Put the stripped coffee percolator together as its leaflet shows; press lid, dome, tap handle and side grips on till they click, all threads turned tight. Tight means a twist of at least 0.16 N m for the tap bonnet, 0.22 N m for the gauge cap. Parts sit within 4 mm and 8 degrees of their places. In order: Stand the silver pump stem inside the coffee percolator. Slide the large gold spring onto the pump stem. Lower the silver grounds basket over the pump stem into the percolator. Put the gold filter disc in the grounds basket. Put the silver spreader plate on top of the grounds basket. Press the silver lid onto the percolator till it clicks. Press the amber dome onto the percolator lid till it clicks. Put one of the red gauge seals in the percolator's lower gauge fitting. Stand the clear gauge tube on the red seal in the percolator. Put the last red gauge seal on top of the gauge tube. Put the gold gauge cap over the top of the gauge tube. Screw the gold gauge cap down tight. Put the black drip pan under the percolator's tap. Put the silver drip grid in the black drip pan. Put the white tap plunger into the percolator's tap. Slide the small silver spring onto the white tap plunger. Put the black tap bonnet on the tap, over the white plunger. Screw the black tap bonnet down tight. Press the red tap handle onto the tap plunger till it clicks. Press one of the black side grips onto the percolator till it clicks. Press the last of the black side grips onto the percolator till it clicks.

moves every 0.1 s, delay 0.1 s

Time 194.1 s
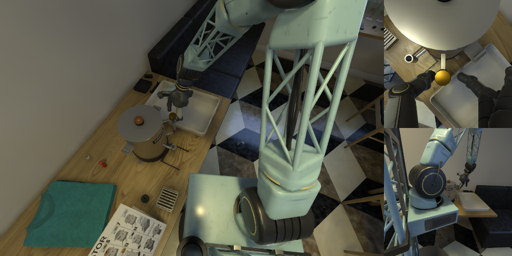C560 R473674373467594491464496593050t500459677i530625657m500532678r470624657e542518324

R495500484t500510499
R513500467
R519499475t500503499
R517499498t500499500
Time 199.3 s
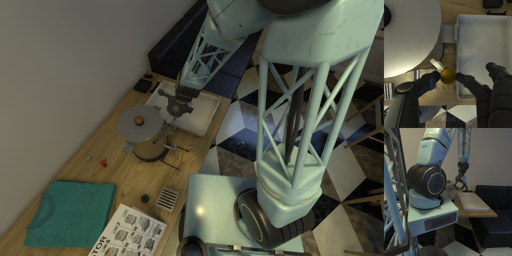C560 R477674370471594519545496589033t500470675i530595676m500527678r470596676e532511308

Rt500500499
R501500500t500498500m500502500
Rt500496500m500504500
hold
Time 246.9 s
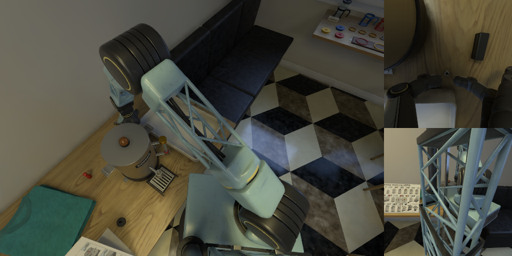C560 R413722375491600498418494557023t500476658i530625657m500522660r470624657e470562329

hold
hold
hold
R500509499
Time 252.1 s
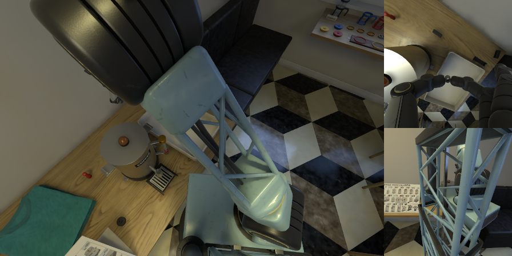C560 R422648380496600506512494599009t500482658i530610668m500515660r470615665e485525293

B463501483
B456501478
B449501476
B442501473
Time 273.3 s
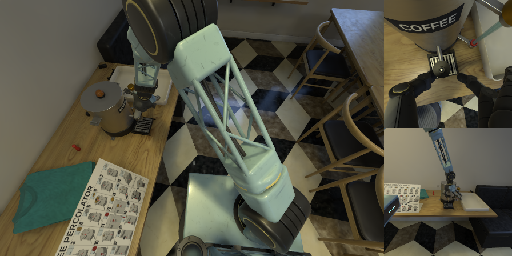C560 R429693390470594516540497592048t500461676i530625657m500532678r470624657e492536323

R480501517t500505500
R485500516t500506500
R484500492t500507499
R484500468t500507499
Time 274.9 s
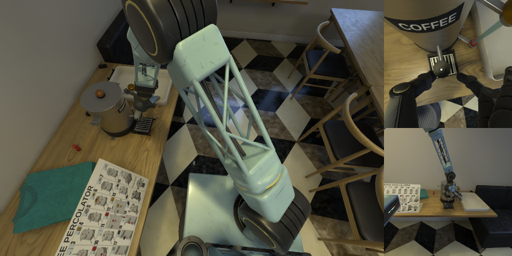C560 R429693390470594516540497592047t500461676i530625657m500531677r470624657e492536323

R480500518t500505499
R485500516
R484501492t500507499
R484500468t500507499
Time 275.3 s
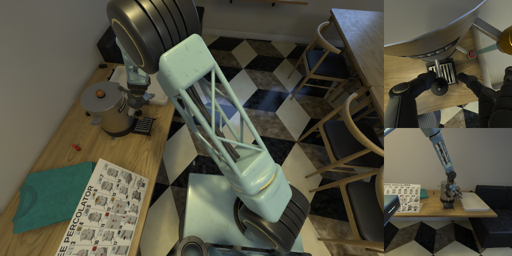C560 R422694395470594516540497591048t500462676i530625657m500533678r470624657e485540322

R495499468t500503500
R512499487t500499500
R523502497
R524501491
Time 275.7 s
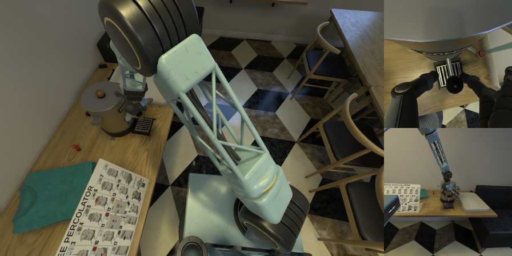C560 R422694386470594517540496591049t500466676i530625657m500538679r470624657e485538317

R519499485m500494499
R515500486
R518500508m500490498
R519500531m500490498
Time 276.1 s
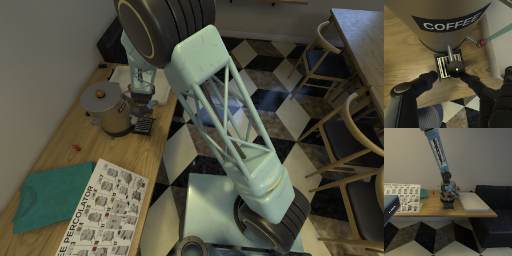C560 R429694382470594517540496591049t500464676i530625657m500537679r470624657e491534319

R508501531m500496499
R489500512m500501500
R476498503t500502500m500503501
R473500509t500504500m500503501
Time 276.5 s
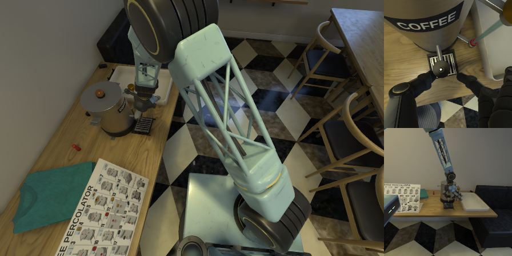C560 R429693390470594516540497592047t500461676i530625657m500531677r470624657e492536324

R480501518t500505500
R485500516
R485500492t500507499
R484500467t500507499
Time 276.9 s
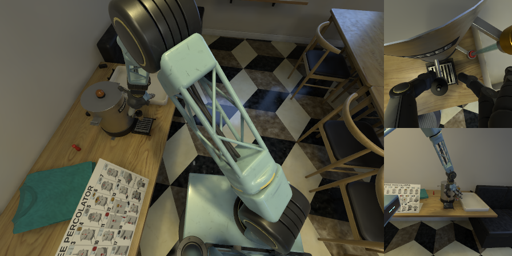C560 R422694395470594516540497591048t500462676i530625657m500533678r470624657e486540322

R495500468t500503499
R511500487t500499500
R523501497
R525500492m500495499
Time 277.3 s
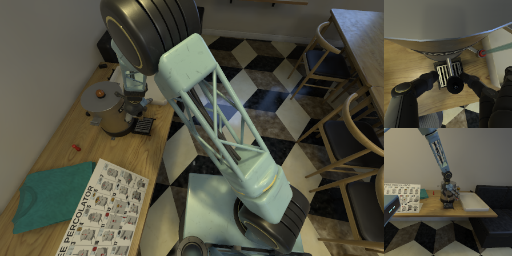C560 R420694386470594517540496591049t500466676i530625657m500538679r470624657e485538318

R519499484m500494498
R515501486t500499500m500492498
R517500508m500490498e510498507
R521499532m500490498e511504517
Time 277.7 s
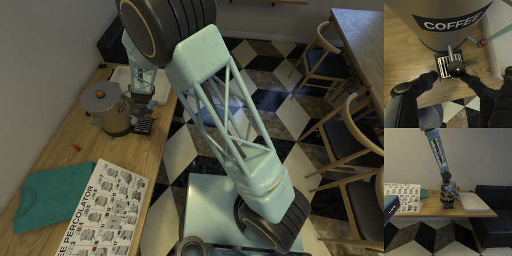C560 R429694382470594517540497591049t500465676i530625657m500537678r470624657e491534319

R517500533m500496499e508505516
Rm500502501e504503508
hold
R500500501m500503501
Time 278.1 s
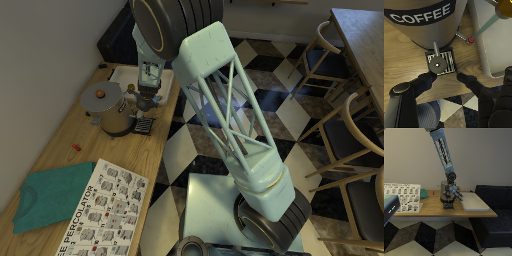C560 R434694391470594516540497592046t500462676i530625657m500532677r470624657e494535325

R499500501t500502500
R490500499
R481500498t500503500
R474500503t500503500
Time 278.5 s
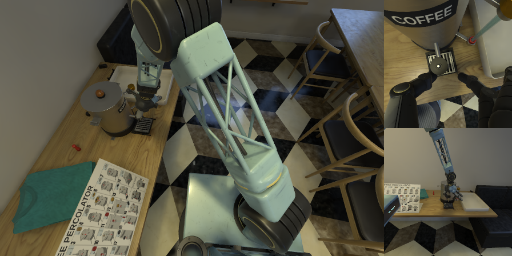C560 R432694390470594516540497592048t500462676i530625657m500533678r470624657e493536324

R474501510
R480501517t500507499
R485500516
R484500493t500508499
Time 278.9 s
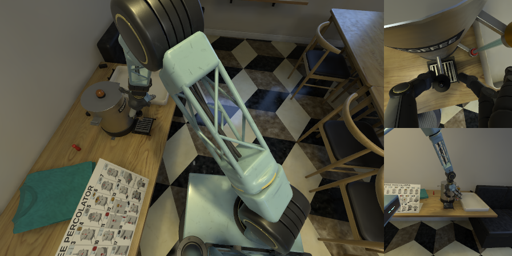C560 R423694394470594516540497592050t500460677i530625657m500533678r470624657e487539323

R484500468t500508498
R495500468t500503499
R511499487t500498500
R523501497
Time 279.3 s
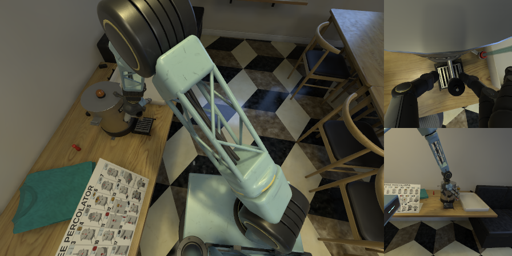C560 R419694386470594517540496591045t500467675i530625657m500536679r470624657e484539319

R525500492m500495499
R519500484m500494499
R515501486m500492498
R518501508t500499500m500490498
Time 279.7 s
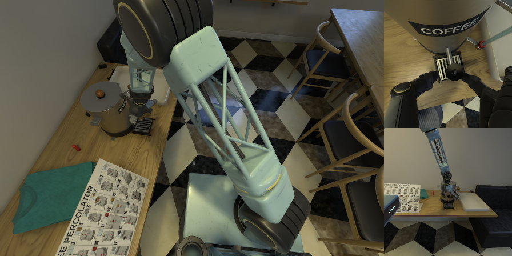C560 R427694383470594517540496591051t500465676i530625657m500540679r470624657e490535320

R519500532m500490498
R507500531m500496499e501508511
R489500512m500502500e489507499
R476499503m500503501e481508493
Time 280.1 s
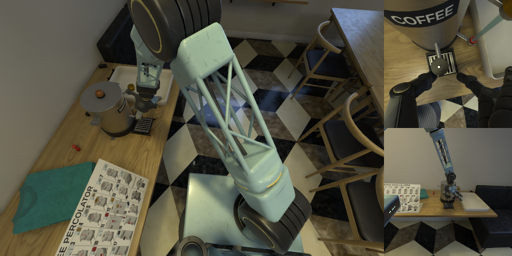C560 R432694390470594516540497592046t500461676i530625657m500530677r470624657e493536324

R474500510t500504500m500503501e479510494
R480501518
R486500517t500506499
R490500502t500507499
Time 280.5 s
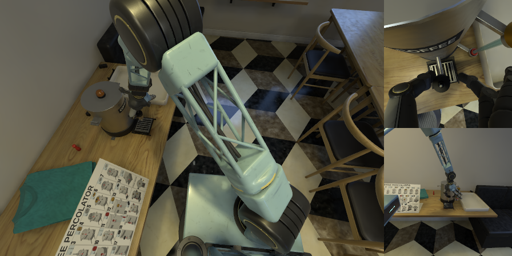C560 R423695394470594516540497592050t500460676i530625657m500533678r470624657e486540322

R495500484t500507499
R506499478
R516499484501499500500t500501500
R515500494500494500500t500498500
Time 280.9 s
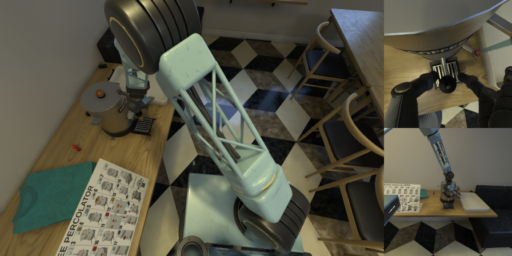C560 R423694390470594517540496591044t500466676i530625657m500534678r470624657e485539321

R507500499500489500500
R500500501500486500500
R500500501500486500500
R501500500499491501500
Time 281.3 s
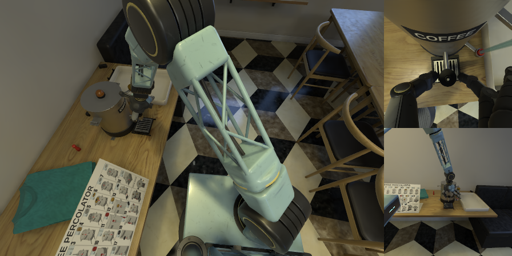C560 R425695389468594513526496596046t500464676i530625657m500534678r470624657e491538324

hold
hold
R500499500500500500500
Rt500501500m500499500
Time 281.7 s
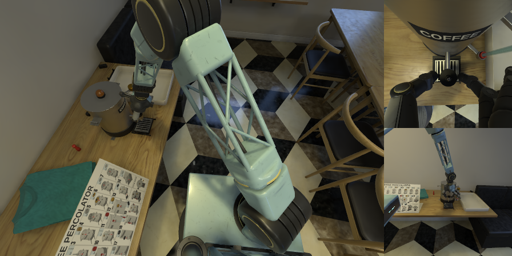C560 R425695388467594510521497598046t500464676i530625657m500534678r470624657e494538328

Rt500505500m500495500
Rt500508500m500492500
Rt500503500m500498500
Rt500507498i500497502m500490497r500498502
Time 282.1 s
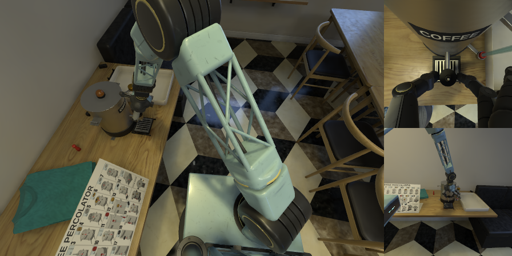C560 R425694388467594510521497598037t500469676i530625657m500529678r470624657e494538327

Rt500515495i500493506m500476491r500494505
Rt500525491i500493506m500463484r500493506
Rt500525490i500492506m500463483r500492506
R501500500500501500500t500526490i500492506m500462483r500492506
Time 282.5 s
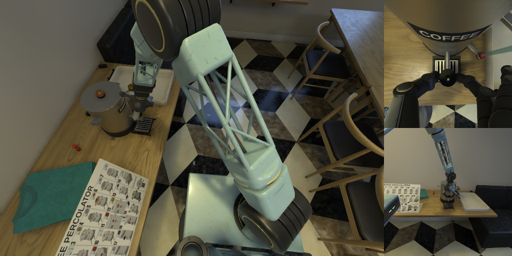C560 R425695388467594510521497598033t500470675i530619661m500527677r470620661e494538327

R501500499500508500500i500492506r500492506
R500499499500515500500i500492505r500492505
R500499499500519499500i500492505r500492505
R500499499500520499500i500492505r500492505
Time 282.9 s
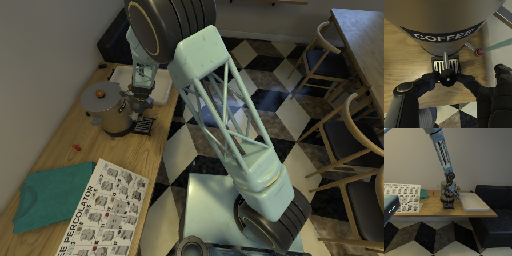C560 R425695389468594514533497594032t500471675i530608669m500526677r470609669e492538325

R500500498501520500500i500492505r500492505
R500500498501520500500i500492504r500492505
R500500499500520499500
R500500499500520499500
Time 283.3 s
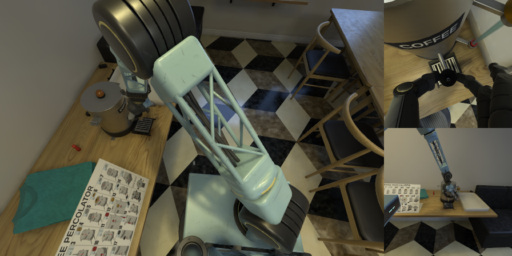C560 R425695388473594522555497583032t500471675i530600674m500527677r470601674e483537316

R500500499500520499500i500497501
R500499499501519500500
R500499499501513500500
hold
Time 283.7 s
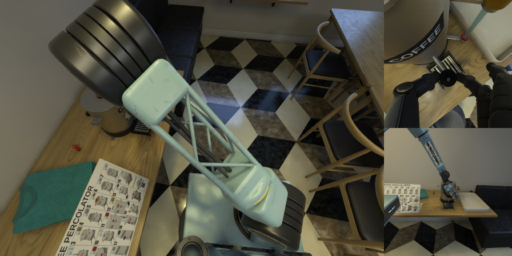C560 R425695388480594528577497564033t500471675i530595676m500527677r470598676e472540304

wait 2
Rt500513496m500479493
Rt500499500m500499500
Rm500501500
hold
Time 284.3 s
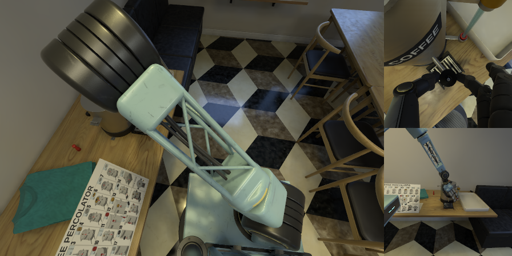C560 R425695388481594529578496563034t500470675i530595676m500528678r470598676e470541301

Rt500500499
Rt500499500m500500499
Rt500497500m500503500
Rt500497500m500503500
Rt500497500
Rt500499500i500511494m500502500r500510494
R501492498t500499500i500517491r500515491
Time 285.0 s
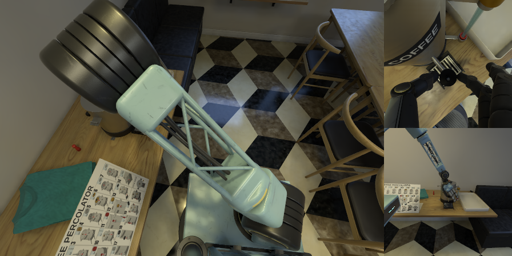C560 R425694388481594529578497562043t500466675i530595676m500532678r470598676e470541301

R503479496i500517490r500516490
R506463486500499500500t500502501i500521485m500497500r500519486
R507453470499496500500t500503501m500496500r500514489
R506449457499492499500e526463455
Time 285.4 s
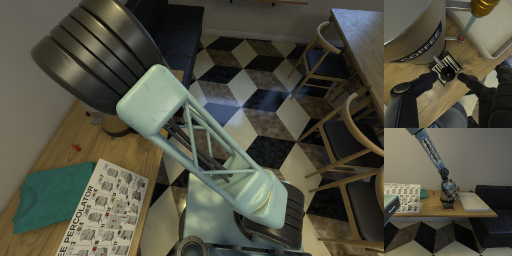C560 R426687386481594529578497562044t500465675i530614665m500533678r470616665e473536296

R504449452499490499500t500504500m500496500
R499451450499488499500i500501500m500496499
R495453450499487499500t500511497i500495504m500483495r500497502
R486459451499484499500t500502500i500500501m500499500r500500499e533476472
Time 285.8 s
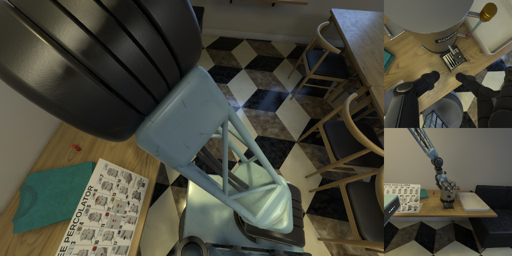C560 R428667368478594526570497572035t500469676i530625657m500528678r470624657e486521279

R473469452498482498500t500507498i500498502m500491498r500499500e529482488
R458482459498481498500t500497501i500503498m500507503r500503498e512493499
R447495465499482498500e492505503
R441505469499482499500e476514504
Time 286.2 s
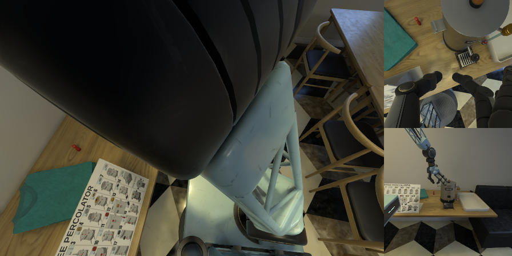C560 R417653349474595519551497586022t500475674i530623658m500520676r470624657e496513272

R439511473499482499500t500498501
R439512476499483500500
R438513477499483500500
R437514478499483500500
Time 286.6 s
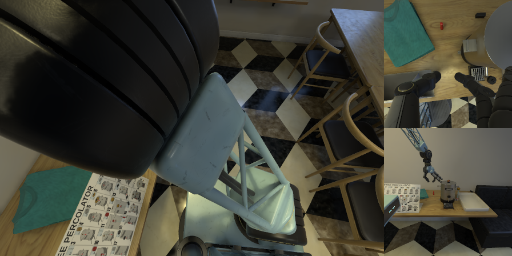C560 R393657337473596511528496596031t500471676i530625657m500526678r470625657e485520273

R438516480499483500500
R439521485499483500500
R441528493499482500500
R446536504499482500500e460548526
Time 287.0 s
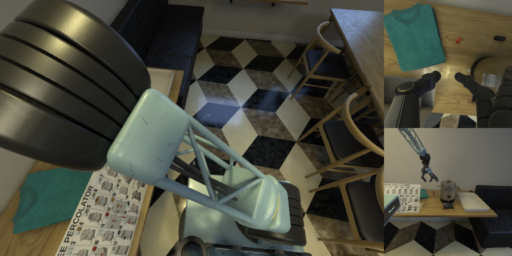C560 R371662329472596505508497600031t500471676i530625657m500526678r470625657e470532277

R454543516499484501500e463552530
R461547523499486501500e467555534
R467549530500487501500e473557541
R470549532500488501500e479559545
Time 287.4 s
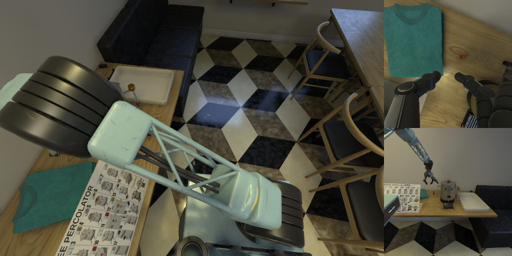C560 R349679333474597497482498598032t500471676i530625657m500526678r470625657e454553288

R474546532500491501500e483558540
R476543530500493501500
R481539523500494501500
R487536516500496501500
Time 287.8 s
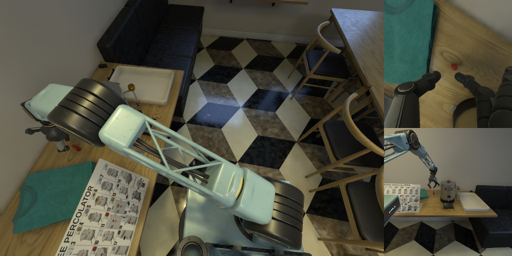C560 R339696343476597493469499595032t500471676i530625657m500526678r470625657e446578303

R494523508
hold
R500500501
R501500501
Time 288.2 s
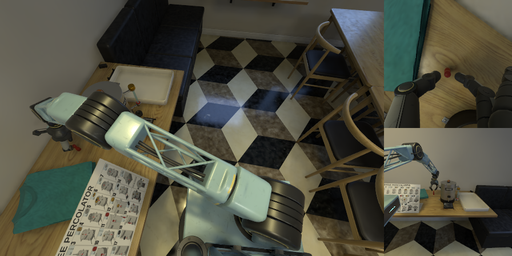C560 R334708349476597492464499593032t500471676i530625657m500526678r470625657e444590307

hold
hold
R501507499
R501517499
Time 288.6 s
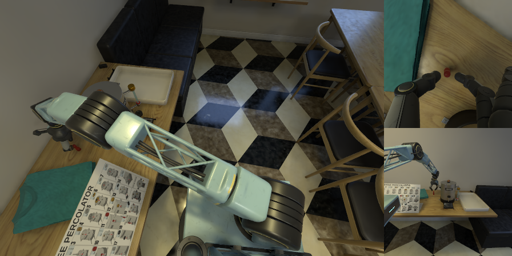C560 R334708349475597492464499593032t500471676i530625657m500526678r470625657e444590308

R501526499
R501526500t500502500m500498500
R501522500t500505500m500495500
R500517500
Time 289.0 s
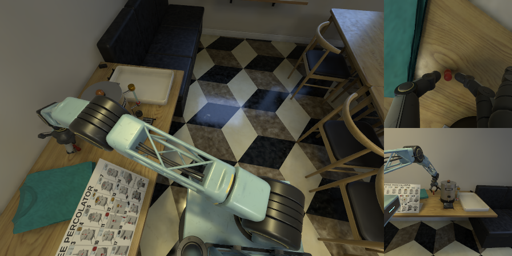C560 R334716348476597492464499593031t500471676i530625657m500526678r470625657e442595308

R500509500t500505500m500495500
R501504500t500501500m500498500
Rt500505499i500498501m500493498r500498502
Rt500503500i500500499m500497500r500499500
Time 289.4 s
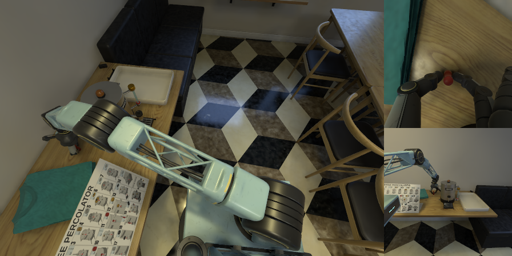C560 R334722349475597492464499593021t500476676i530625657m500520678r470625657e442599309

Rt500505500i500501499m500496500
Rt500504500m500497501r500501499
Rt500501499m500498499r500503497
Rt500505498i500495505m500491496r500502498
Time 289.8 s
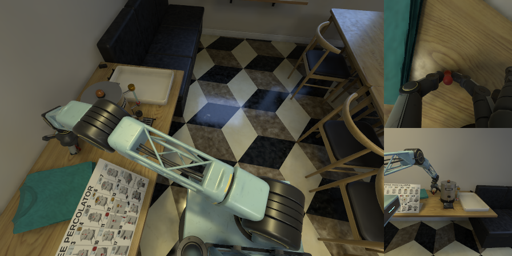C560 R334722349475597492464498593014t500480676i530625656m500517678r470620661e442599309

Rt500509496i500493506m500485493r500497503
Rt500510496i500493506m500484493r500494505
Rt500511496i500492506m500485494r500493506
Ri500492506r500492506
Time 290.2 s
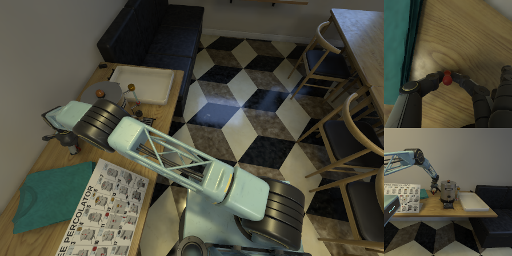C560 R334722349475597492464498593011t500480675i530619662m500515677r470618663e442599309

Ri500492506r500494504
Ri500492505r500495503
R500497500i500492505
R501485499i500492505r500495503
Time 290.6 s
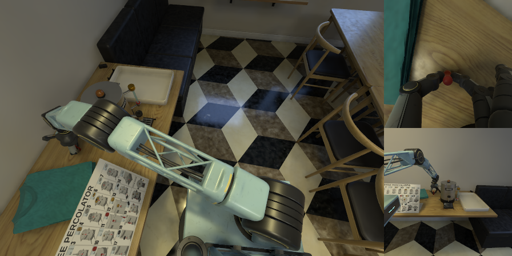C560 R334722349475597492464498593011t500481675i530611668m500515677r470610669e442599309

R503470497i500492505r500494503
R510458490500501500500
R517455482500502500500i500497501r500495503
R522454475500503500500i500499500r500495503
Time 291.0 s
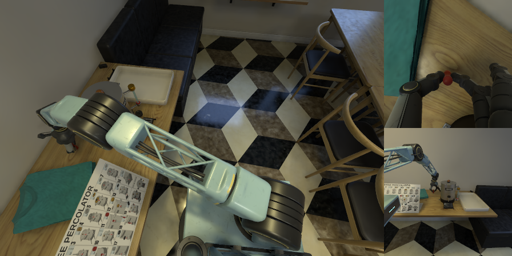C560 R336712347475597492465498594011t500481675i530601674m500515677r470602673e444589307

R525453472500504499500e516440471
R528452471500505499500i500497501r500498501e518441467
R530450471500505499500e523442468
R534450474500506499500i500496502
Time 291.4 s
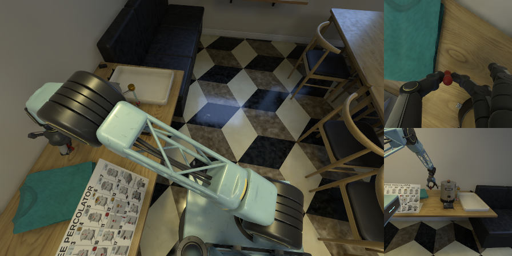C560 R345693336474596494470498595011t500481675i530599675m500515677r470598675e451564297

R540451480499507499500
R546454487499508499500
R553459499500508499500
R558464508500508499500
